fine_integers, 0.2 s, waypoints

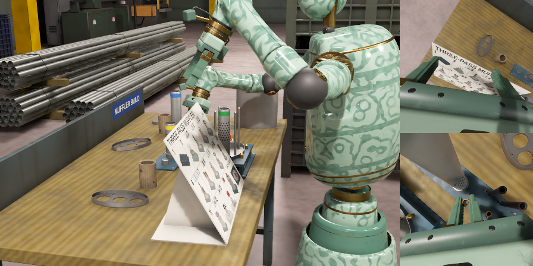R 611 -147 92, 32 38 -87, 77 -64 1, 13. L 443 448 388, 50 16 -85, 30 -95 0, 110. Base. Camera 131 1660 602, 22 -94 -28, -97 -23 -1
61129,-14722,9217,-25744,-12090,-6910,1306,44280,44839,38812,-29096,-4501,-8202,11000,0,0,0

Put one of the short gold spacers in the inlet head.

58597,-12646,13045,-26082,-11551,-6989,913,44273,44818,38864,-29185,-4420,-8280,11000,-11,-3,-3
